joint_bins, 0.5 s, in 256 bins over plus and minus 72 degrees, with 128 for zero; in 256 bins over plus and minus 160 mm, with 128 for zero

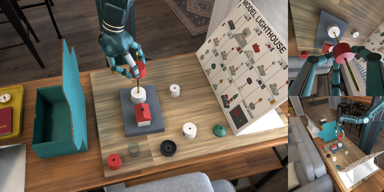R joints 86 34 71 -14 -90 -103, 150 -524 202, 43 -7 -90, 86 35 38, 39, tips 0 -16 154, 48 27 154, -11 7 152. Torso joints 788. Base. Camera 343 -1026 792, -18 57 -80, 96 29 -1

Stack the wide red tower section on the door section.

128 128 99 127 156 135 42 128 128 128 128 128 128 128 128 128 128 128 128 128
